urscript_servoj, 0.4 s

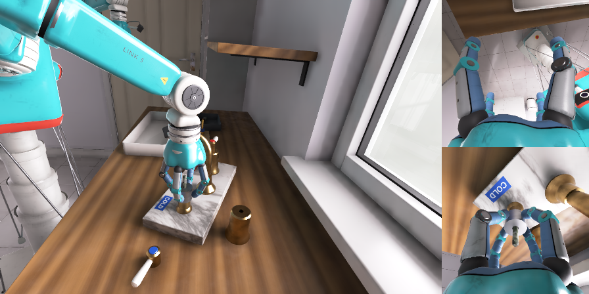R joints 72 119 -102 102 107 -59 44, 260 -647 81, 0 -1 -100, 60 -80 1, 31, tips 0 -22 123, 22 0 123, 0 23 124, -23 0 123. L joints 108 42 -70 95 -68 98 -11, 412 74 299, 0 0 -100, 0 -100 0, 126, tips 0 73 123, 73 0 123, 0 -73 123, -73 0 123. Torso joints 404. Base. Camera 46 -966 379, 63 64 -44, 74 -67 9
servoj([1.2653, 2.0802, -1.7854, 1.7743, 1.8666, -1.0383, 0.7618]) # right
rq_move(192) # right
set_thumb([0.000, -0.022, 0.123]) # right
set_index([0.022, 0.000, 0.123]) # right
set_middle([0.000, 0.023, 0.124]) # right
set_ring([-0.023, 0.000, 0.123]) # right
servoj([1.8876, 0.7367, -1.2209, 1.6641, -1.1817, 1.7045, -0.1981]) # left
rq_move(0) # left
set_thumb([0.000, 0.073, 0.123]) # left
set_index([0.073, 0.000, 0.123]) # left
set_middle([0.000, -0.073, 0.123]) # left
set_ring([-0.073, 0.000, 0.123]) # left
set_torso([0.404])
set_base([0.000, 0.000, 0.0000])

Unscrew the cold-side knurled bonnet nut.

servoj([1.3705, 2.0908, -1.8638, 1.7752, 1.8478, -1.0643, 0.5857]) # right
rq_move(227) # right
set_thumb([0.000, 0.005, 0.105]) # right
set_index([-0.014, 0.000, 0.096]) # right
set_middle([0.000, -0.015, 0.095]) # right
set_ring([0.015, 0.000, 0.096]) # right
servoj([1.8856, 0.7401, -1.2207, 1.6695, -1.1823, 1.7025, -0.1969]) # left
set_base([0.000, 0.000, -0.0001])
